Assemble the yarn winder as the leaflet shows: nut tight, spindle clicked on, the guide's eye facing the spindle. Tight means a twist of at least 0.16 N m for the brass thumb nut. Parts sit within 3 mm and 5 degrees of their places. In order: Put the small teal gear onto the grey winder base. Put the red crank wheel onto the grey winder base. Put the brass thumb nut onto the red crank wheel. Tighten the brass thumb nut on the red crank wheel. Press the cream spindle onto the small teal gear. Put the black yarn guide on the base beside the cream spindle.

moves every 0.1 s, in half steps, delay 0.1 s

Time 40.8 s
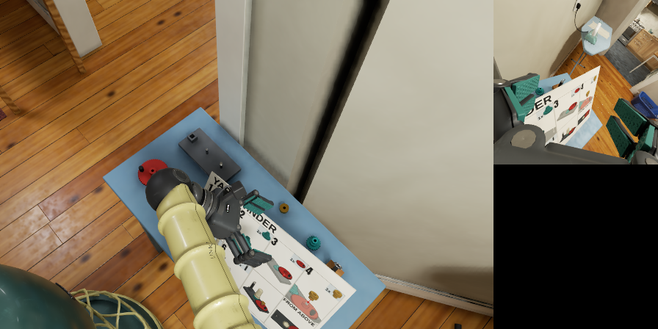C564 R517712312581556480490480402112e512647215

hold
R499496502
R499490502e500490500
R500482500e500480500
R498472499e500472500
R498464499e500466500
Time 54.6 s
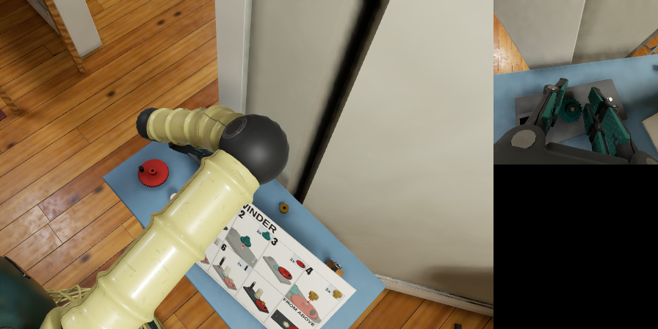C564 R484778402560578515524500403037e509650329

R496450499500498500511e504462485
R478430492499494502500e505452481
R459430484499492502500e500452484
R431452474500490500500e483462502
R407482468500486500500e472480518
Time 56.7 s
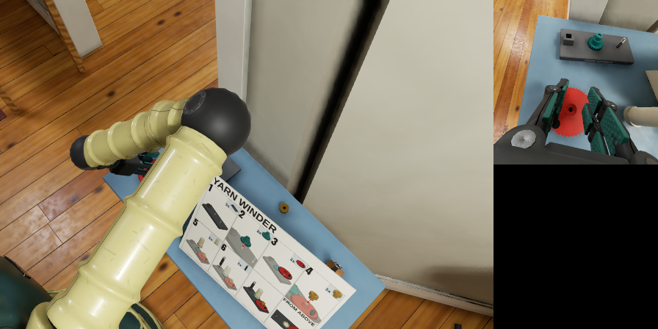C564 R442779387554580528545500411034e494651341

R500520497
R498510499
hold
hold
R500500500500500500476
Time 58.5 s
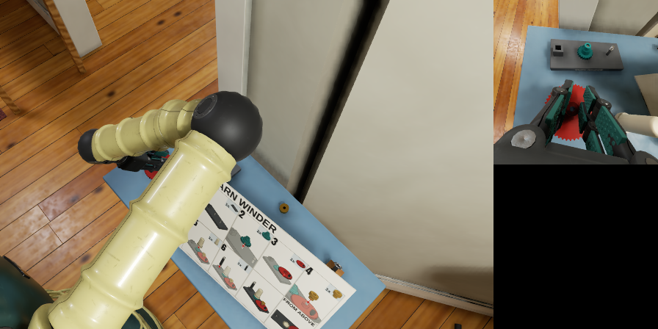C564 R454770388556580523538500408021e503642332

R604474505498516499500e552480447
R606480504500516500500e552488447
R606488504500516500500e544492453
R604494505501516498500e537494458
R586502506501514498500e528502469
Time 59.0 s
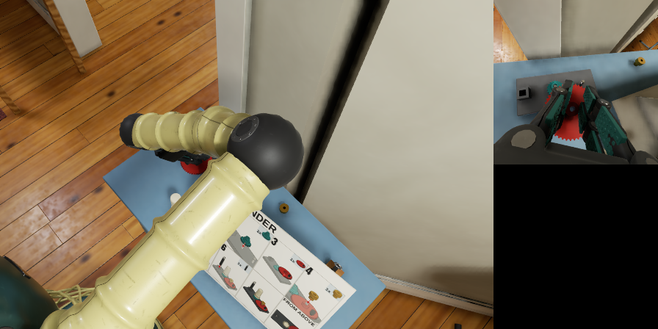C564 R482764389558580514524500403021e515638318

R564510504500512500500e522510479
R537516502500508500500e511512493
R516518500e504516501
R503512500
hold
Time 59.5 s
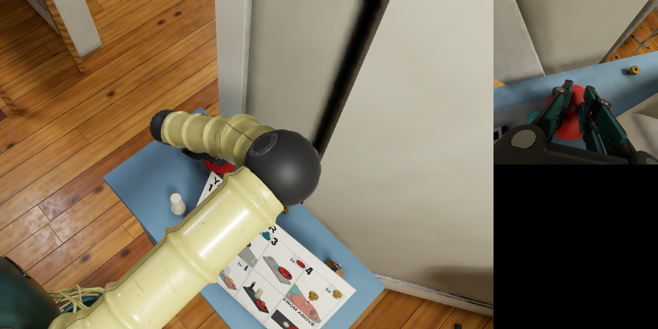C564 R495768390559580510516500401021e519641316

hold
hold
R498504499
R498508499
R499510502
R499510502
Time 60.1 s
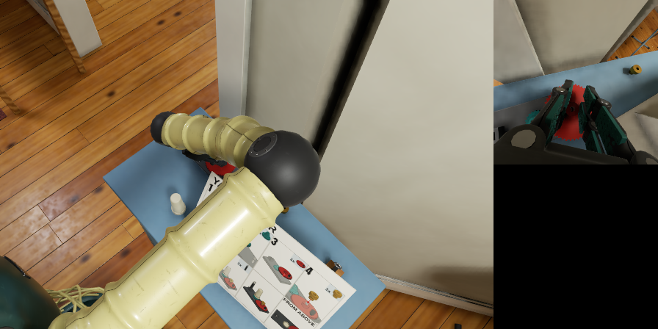C564 R495769389559580510516500401021e518642317

R498512499
R498512499
R500508500
hold
hold
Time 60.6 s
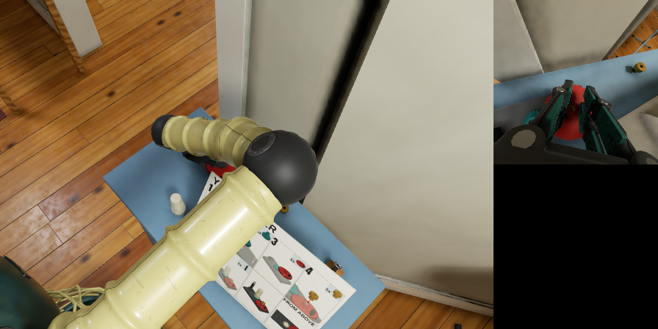C564 R495772390559580510516500401021e518644318

hold
R498504499
R500510500
R500514500
R500512500e503516503
Re500510503
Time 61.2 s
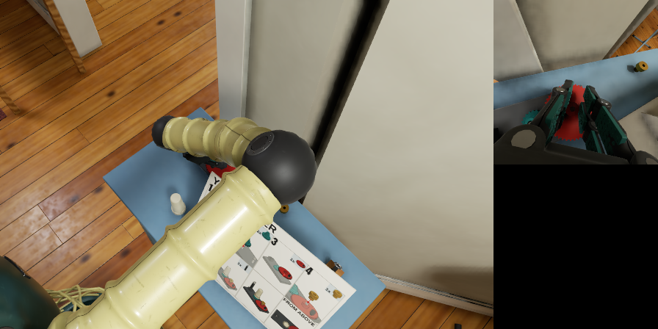C564 R495774390560580510516500401021e518645318

hold
hold
hold
R500506497
R501504496
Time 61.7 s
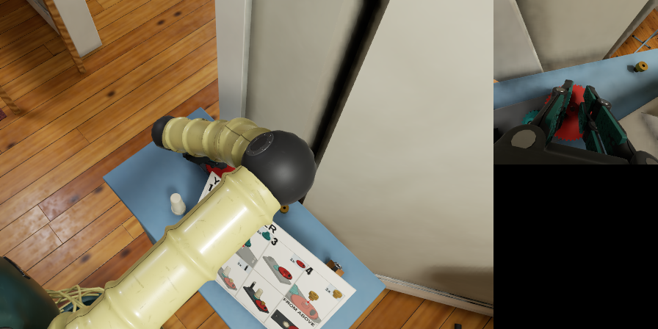C564 R495774390560580510516500401021e518645318

R501502498
R502502501
R499502502
R494504501
R497506500
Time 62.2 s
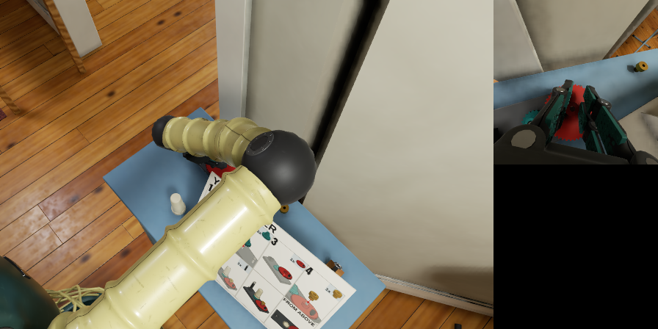C564 R494774390559580510516500401021e518645318

R501508498e503510500
Re505508497
hold
hold
hold
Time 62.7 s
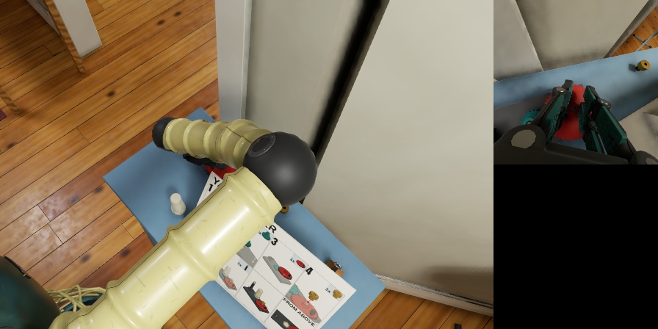C564 R495775390559580510516500401021e518646318

R500508500
R500518500
R500518500
R500512500
hold
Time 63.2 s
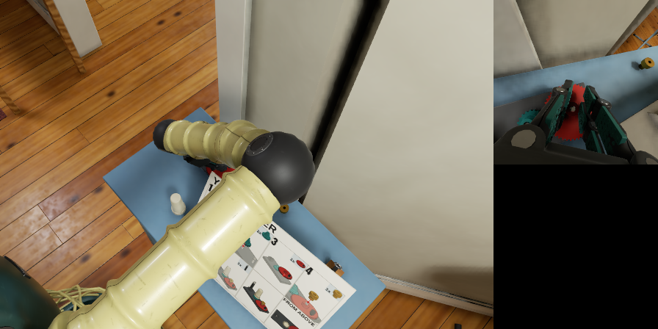C564 R495778390559580510516500401021e518648320

R500502497
hold
hold
R500500500498500499513
hold
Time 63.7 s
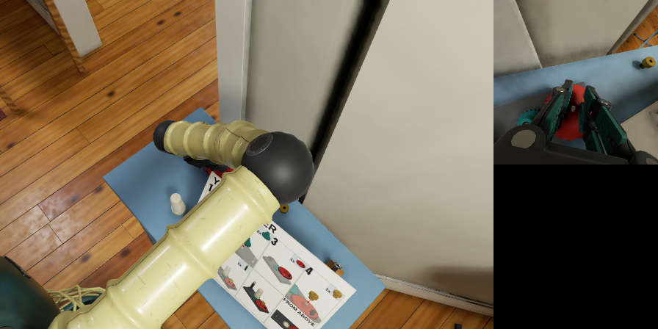C564 R495779390559580510516500401027e518648320

hold
hold
R498488499
R498468499e505480488
R504450493501510506500e513472475
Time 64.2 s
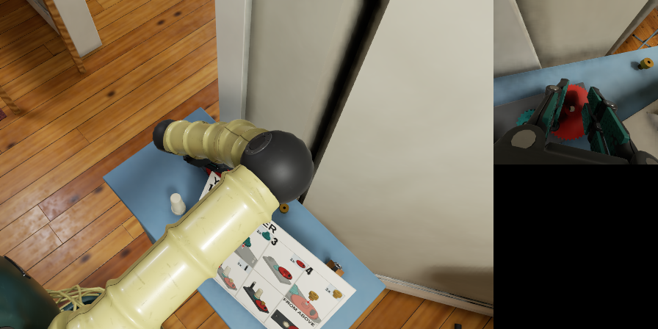C564 R495776389560580510516500401034e518646319

R514442480500524513500e528472456
R529446462499540520516e545480436
R547460440501554527500e559488412
R560476427505562532500e572502391
R566492425507562532500e574518382
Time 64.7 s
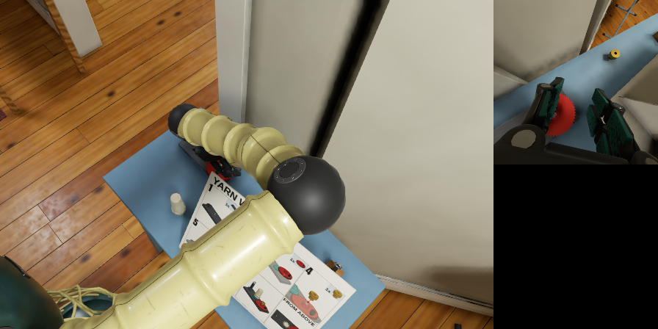C564 R504764377542590491477501403050e531642299

R573504430510558529500e569524378
R577512434511554527500e562532377
R578518440514550527500e553536378
R580526447517546524500e545542382
R580530457518540520500e535544394
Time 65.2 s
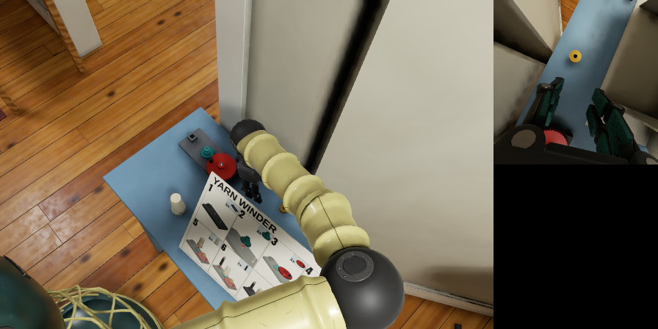C564 R524768360512599489434500425050e546650266

R576534467516534516500e525542412
R560536477514526511500
R543532489512518507500
R522524495506510505500
R508510499503504503500
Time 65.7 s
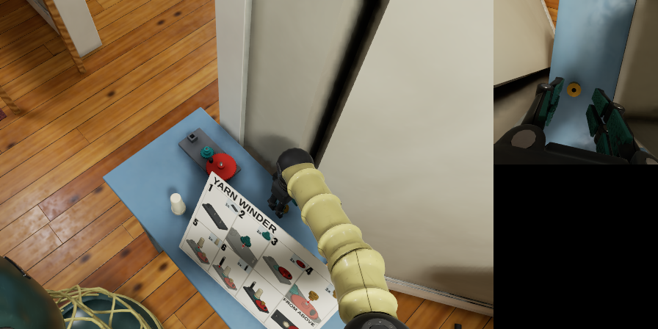C564 R539776355500600499419500441050e550659251

hold
hold
hold
hold
R497498500
R496498502
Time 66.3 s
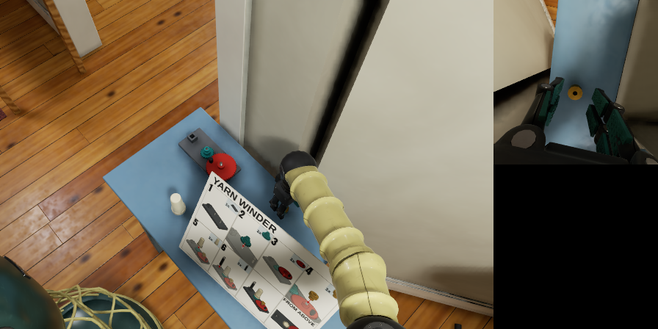C564 R539776355500600500419500442050e550659251

hold
hold
hold
R500518500500500500490
R500534500
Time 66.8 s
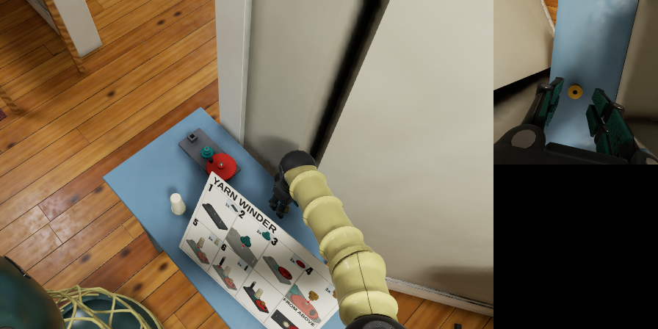C564 R539778355500600500419500441048e550660251

R499536502e501520508
R499526502e501516506
R500514500e500508503
Re500500500
hold
